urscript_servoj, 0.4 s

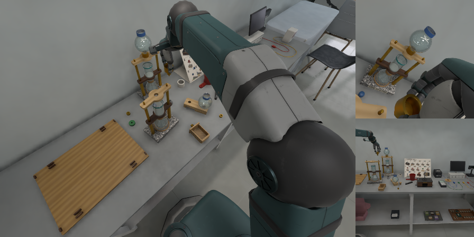R joints -70 27 67 48 -1, 270 627 416, 1 0 -100, 33 94 0, 30, tips 15 23 124, 21 67 125, 4 68 126. Torso joints 629. Base. Head 50 57. Camera -15 227 788, 35 42 -84, 77 -64 0
servoj([-1.2248, 0.4799, 1.1745, 0.8369, -0.0108])
rq_move(176)
set_thumb([0.015, 0.023, 0.124])
set_index([0.021, 0.067, 0.125])
set_middle([0.004, 0.068, 0.126])
set_torso([0.629])
set_base([0.000, 0.000, 0.0000])
set_head([0.8726, 0.9960])

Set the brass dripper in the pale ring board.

servoj([-1.3297, 0.4130, 1.3963, 0.6815, -0.0103])
rq_move(216)
set_thumb([0.018, 0.052, 0.115])
set_index([0.020, 0.049, 0.119])
set_middle([0.005, 0.058, 0.122])
set_base([0.000, 0.000, 0.0003])
